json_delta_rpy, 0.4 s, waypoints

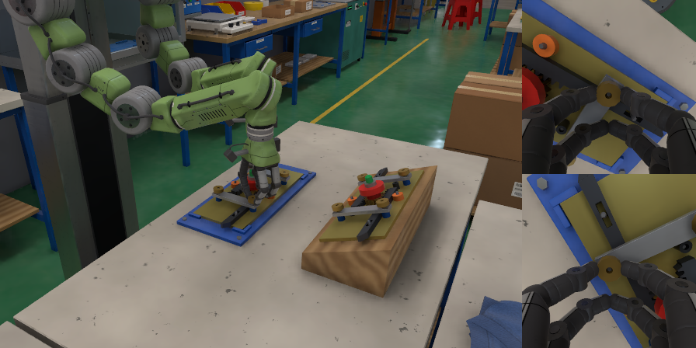R 578 -70 56, -1 0 -100, -90 43 0, 18, tips 18 -16 146, 18 18 146, -18 6 142, -18 -5 142. L 486 84 57, 0 0 -100, -50 86 0, 18, tips 18 16 147, 18 -18 147, -18 -6 143, -18 6 143. Base. Camera 1057 -898 598, -44 77 -45, 87 50 0

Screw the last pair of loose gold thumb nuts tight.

{"right": {"position": {"x": 9.3, "y": -13.0, "z": 0.1}, "rotation": {"roll": 0.2, "pitch": -0.3, "yaw": -55.0}, "grip": 0.02, "thumb": {"thumb_x": 0.0, "thumb_y": 16.9, "thumb_z": -7.0}, "index": {"index_x": 0.0, "index_y": -25.0, "index_z": -11.0}, "middle": {"middle_x": 0.0, "middle_y": -11.9, "middle_z": -5.9}, "ring": {"ring_x": 0.0, "ring_y": 12.0, "ring_z": -6.0}}, "left": {"position": {"x": -0.4, "y": -17.0, "z": 0.5}, "rotation": {"roll": -0.1, "pitch": 0.0, "yaw": -55.0}, "grip": 0.02, "thumb": {"thumb_x": -0.1, "thumb_y": -10.8, "thumb_z": -3.9}, "index": {"index_x": 0.0, "index_y": 16.0, "index_z": -6.0}, "middle": {"middle_x": 0.0, "middle_y": 2.2, "middle_z": -1.1}, "ring": {"ring_x": 0.0, "ring_y": -2.0, "ring_z": -1.0}}, "base": {"forward": -0.1, "left": 0.0, "turn_left": 0.0}}
